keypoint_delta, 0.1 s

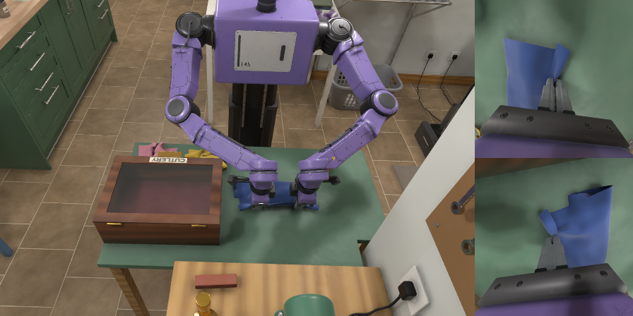R 101 908 631, 0 99 14, 0 -14 99, 2. L 240 906 639, 0 99 15, -1 15 -99, 6. Base. Camera 931, 3 73 68, 100 -4 0

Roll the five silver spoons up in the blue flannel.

R500500500499501495500500504 L500501500500499503500500494 B500500500
